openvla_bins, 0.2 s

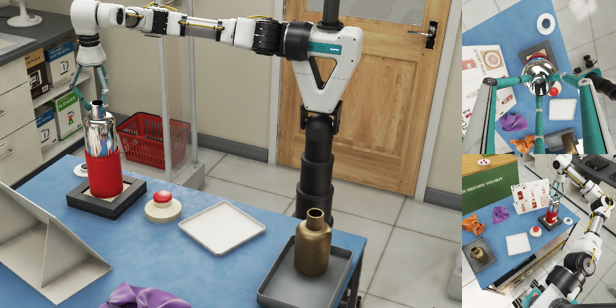R -412 -145 1835, -1 86 51, 98 -9 17, 40, tips 0 -24 198, 23 14 199, -24 14 199. Base. Camera 1140, 0 -87 -50

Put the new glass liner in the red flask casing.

128 152 141 128 128 128 36 128 128 128 128 128 128 128 128 128 128 128 128
